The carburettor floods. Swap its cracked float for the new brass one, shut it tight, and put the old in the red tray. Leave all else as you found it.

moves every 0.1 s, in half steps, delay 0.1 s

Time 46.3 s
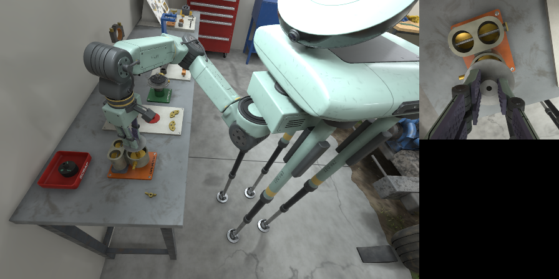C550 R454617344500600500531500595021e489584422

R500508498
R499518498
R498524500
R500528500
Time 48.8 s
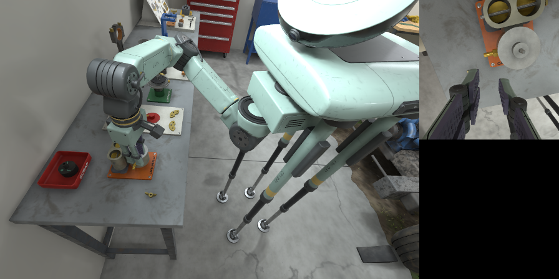C550 R462618327500600500521500598026e484581414

R529578441498490500500
R519596466
R510594484
R503574495
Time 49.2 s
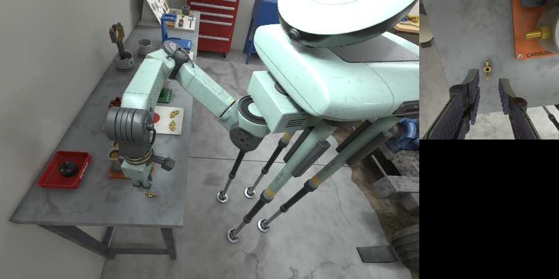C550 R468635316500600500514500599026e476584405

R500548498
R500520500
R500504502500500500500
hold
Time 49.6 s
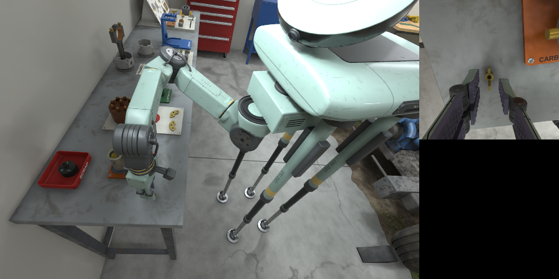C550 R468644315500600500515500599026e474589406

hold
R498516500500498500500
R498530501
R500534502
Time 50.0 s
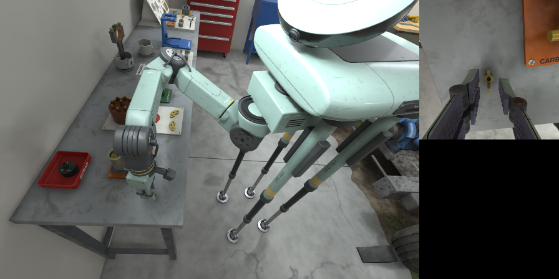C550 R468646316500600500514500599026e474590406

R500528500500500500482e500506502
R500518498
R500508500
hold
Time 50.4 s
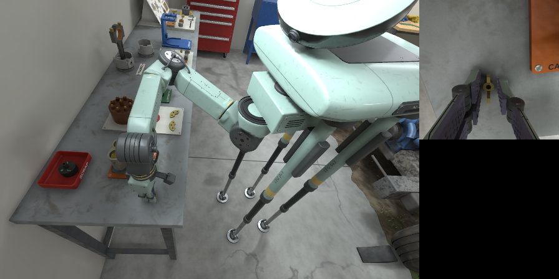C550 R468651316500600500514500599018e474591406

hold
hold
hold
R500500500500500500495
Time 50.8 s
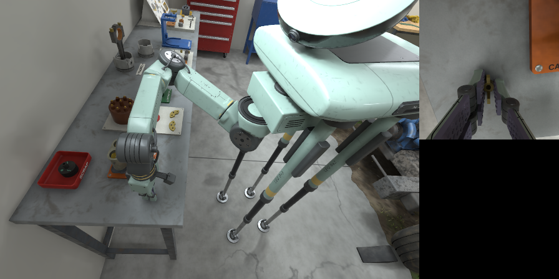C550 R468651316500600500514500599011e473592406

hold
hold
R500476500
R500450500
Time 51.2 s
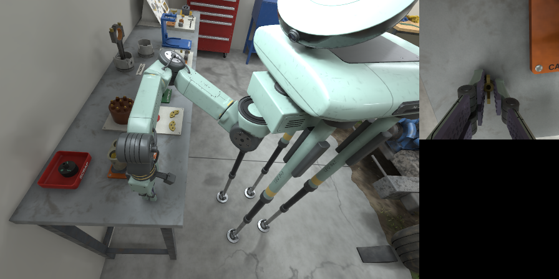C550 R468651316500600500514500599011e473592406

R500428500
R500412502
R496406509
R489408518
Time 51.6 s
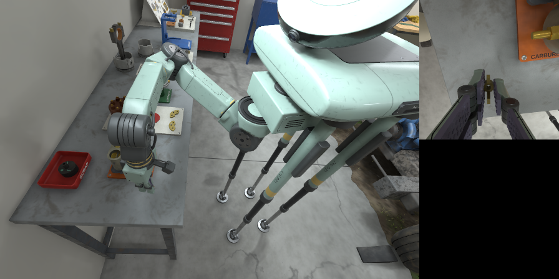C550 R468634316500600500514500599011e476586405

R480418536500504500500
R474430555500510500500
R466452570500516498500
R459472580502518499500e535498548
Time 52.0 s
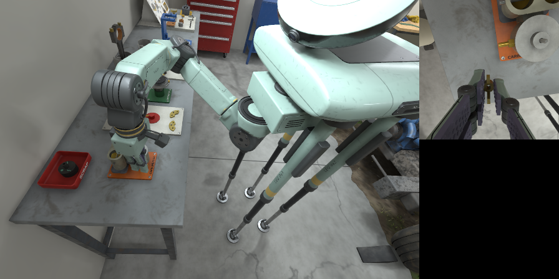C550 R463617325500600499519501598011e481581409

R456496582502518500500e535508550
R460510576502516500500e531516549
R472522555500510500500
R487526528
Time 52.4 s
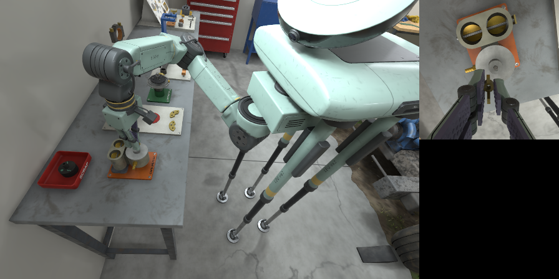C550 R455616342501600499531500595011e488583420

R496520509
hold
hold
hold
R500508500
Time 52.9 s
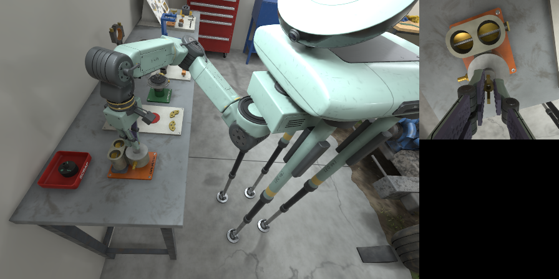C550 R454620344500600500531500595011e489585423

R500514500
R498516501
R500516502
R500512500
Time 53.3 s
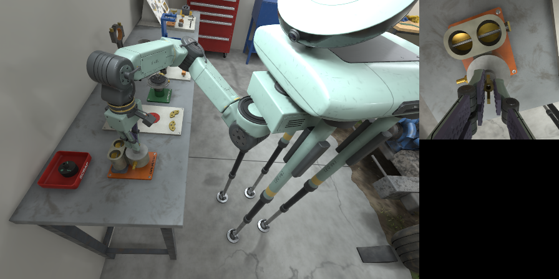C550 R453622344500600500531500595011e489587424

R500510500500506500500
R500506498502532500500
R502502499502560500500
R502500500500572500500
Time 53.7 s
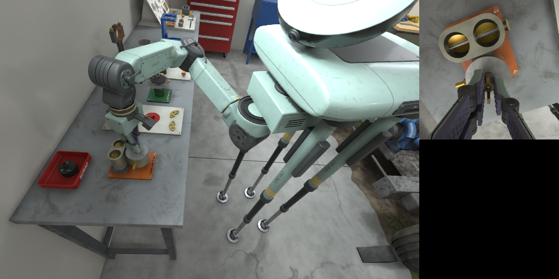C550 R454624344500600500540500591011e489586424

R500500500500574500500
R500500500500574500500e508488500
R500500500500570500500
R500500500500542500500e504492499
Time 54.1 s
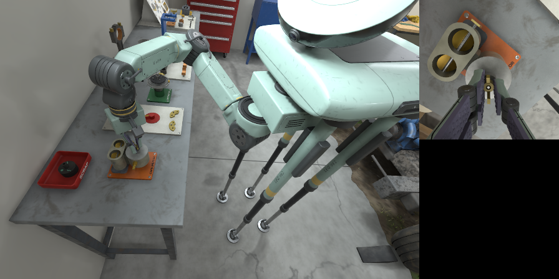C550 R454624344500600500583500556011e493581424

hold
hold
hold
R500500500502500500510
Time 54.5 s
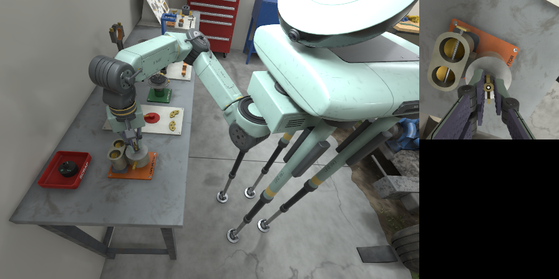C550 R454624344500600500592500540011e493580424

hold
hold
hold
R496500507
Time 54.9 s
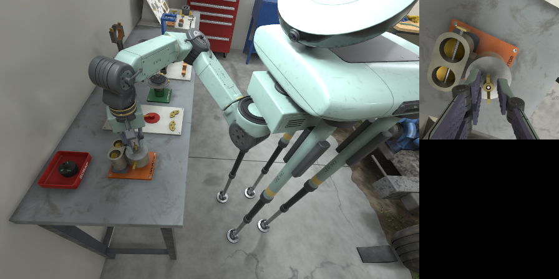C550 R454624344500600501592500540021e493579423

R490498522
R484496531
R483496533
R487498526
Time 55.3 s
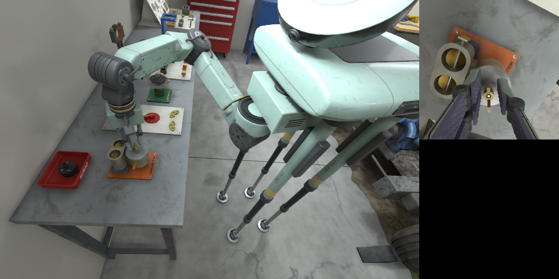C550 R452624348500600501592500540021e495581425

R493498513
hold
hold
R502500500500500500479
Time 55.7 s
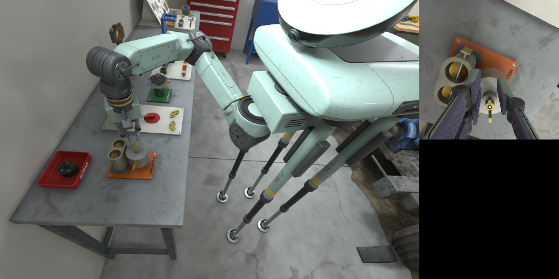C550 R450623352500600501592500540021e496581427

hold
R500500500
hold
hold
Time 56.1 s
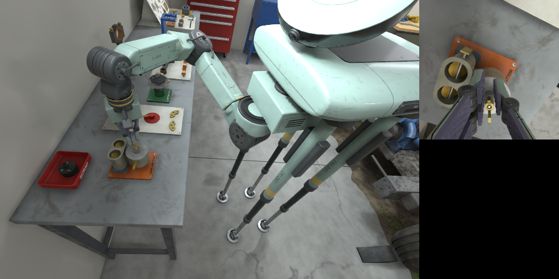C550 R450623352500600500592500540007e496581427

hold
R507500504500496500500
R516500510500492500500
R527500507500488500500
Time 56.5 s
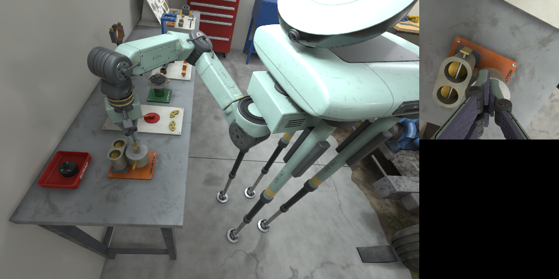C550 R451624352500600500591500542000e496582427

R534500496500488500500
R534500482500488500500
R526500470500486498500
R522500464500486498500
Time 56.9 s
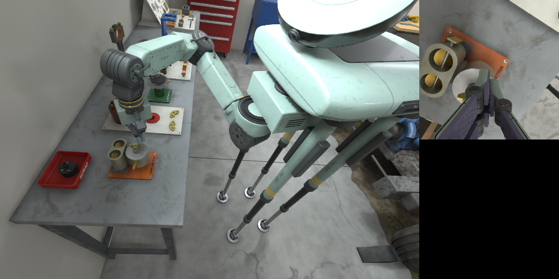C550 R457623350499600500587500549000e498582429

R522500462500488500500
R520500464498488500500
R509500463498488500500
R495502464500488500500
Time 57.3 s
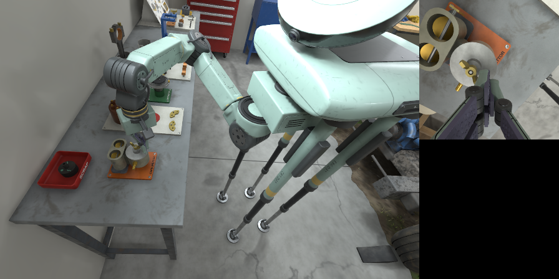C550 R461623342500600500582500558000e494581425

R479500470500488500500
R468500481498488500500
R460500496498488500500
R457500506500488500500
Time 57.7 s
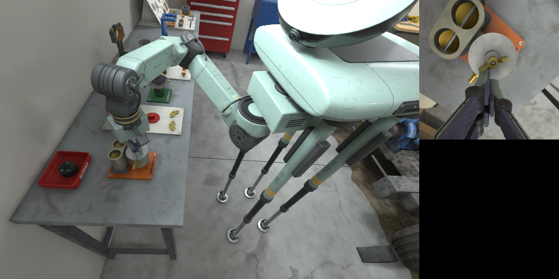C550 R457624337500600500576500565000e488582420

R461500515500488500500
R465500522500486500500
R474502530500486502500
R480502536501488502500
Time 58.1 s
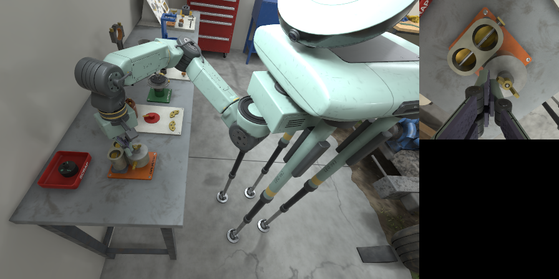C550 R449624341501600500569500572000e486585419

R490500541502488500500
R500498541500488500500
R509500537500488500500
R522500528500488500500
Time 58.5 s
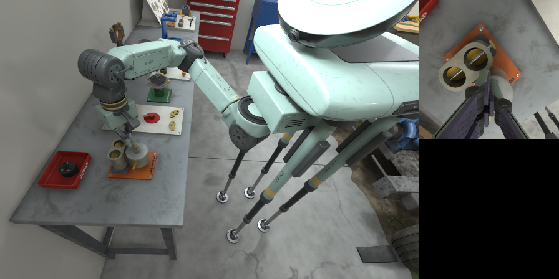C550 R447624349500600500563500578000e489588424

R533500515502488500500
R537500499502488500500
R537500485500488498500e506494501
R536500478500488498500
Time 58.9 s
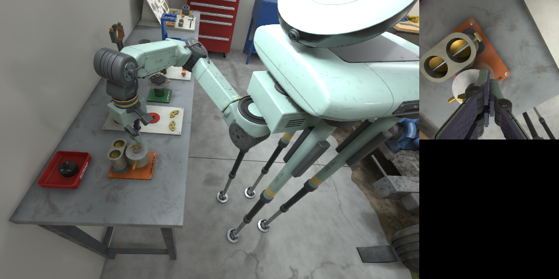C550 R454624351499600500556500583000e492590428

R537500476500488500500
R533500477500488500500
R528500472499486498500
R512500468499488498500
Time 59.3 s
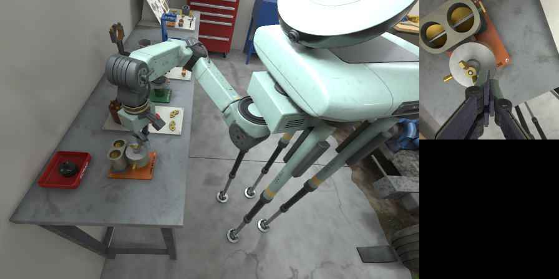C550 R461624346499600500547500588000e492588427

R495502464500488500500
R480502466500488500500
R467500475500488500500
R460500488500488500500
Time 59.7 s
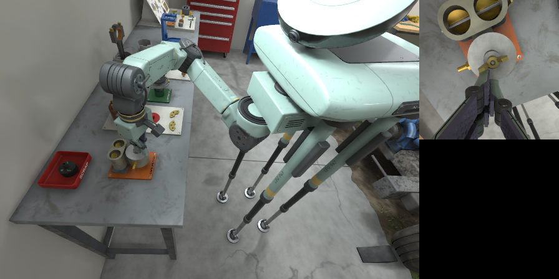C550 R459624339500600500539500592000e487588422

R458500495500488500500
R460500504500488502500
R464502513500486502500
R467502523500488500500e504500507
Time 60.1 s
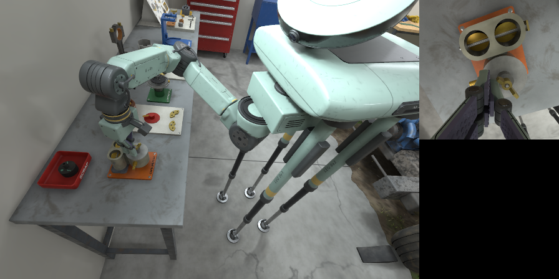C550 R451624339500600500530500595000e483590419

R472500530500488500500e519482513
R481498534500488502500e524484519
R490500539500488502500e523500524
R505500536500488500500
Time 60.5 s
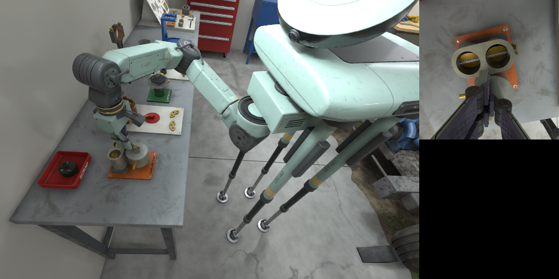C550 R446624345500600500521500598000e486588421

R521500530500488500500
R532500519500488500500
R540500504500486500500
R542500496502488499500
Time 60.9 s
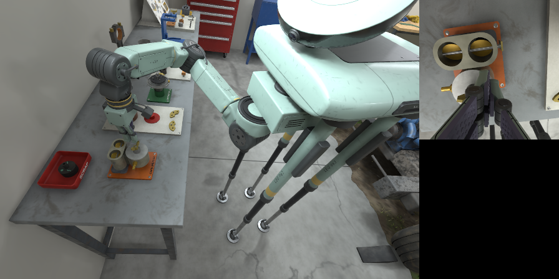C550 R450624351500600500512500599000e490590427

R545500495500488498500
R541500494500488500500
R536500489500488500500
R526500478500488498500
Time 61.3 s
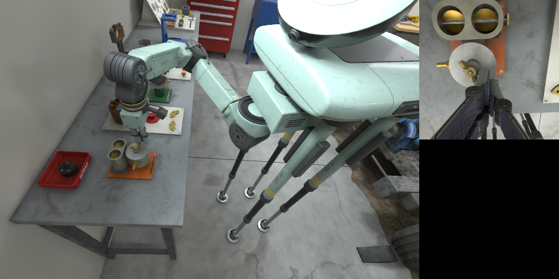C550 R459624350499600500503500600000e492591429

R513500466500488498500
R504500470500490500500
R500500484
hold
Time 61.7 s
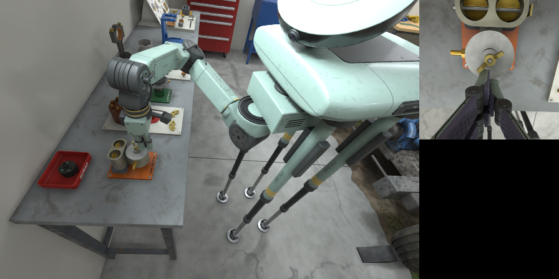C550 R462624344500600501495499600000e489590426

hold
R487500486500494500500
R476500473500490500500
R468502471500488500500
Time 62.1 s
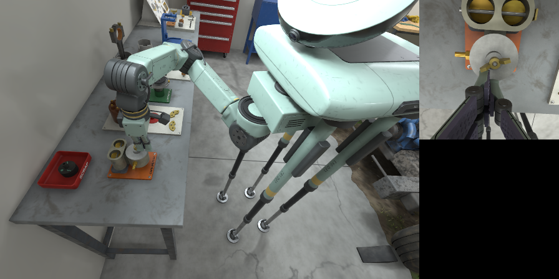C550 R460624342500600500492500600000e488590424

R464502478500488500500
R461500490500488500500
R461500498500488500500e492498490
R461500509500486502500e504488499
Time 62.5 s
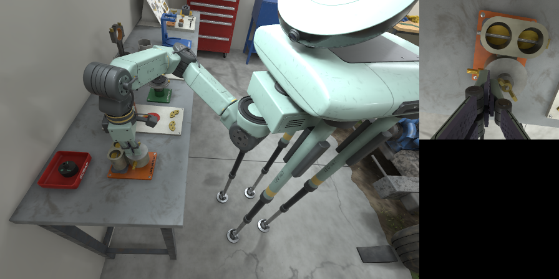C550 R453624338501600501483500599000e482591419

R465500518500488502500e513482505
R470500528500488500500e514492512
R479500534500488500500e512504518
R495500534500488500500
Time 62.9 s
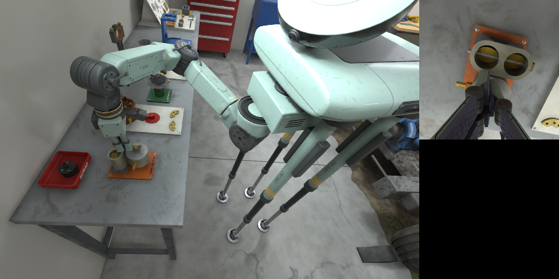C550 R445624342500600500474500597000e484589419

R510500535500488500500
R526500527500488500500
R536500520500488500500e532490527
R541500517500486500500e539476524
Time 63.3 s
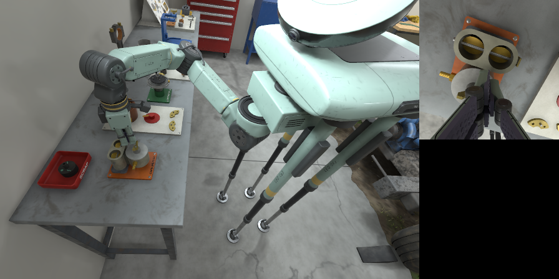C550 R448624349500600500466500594000e487591424

R542500515500486500500e535482523
R539500510500488500500
R537500501500488500500
R533500486500488498500
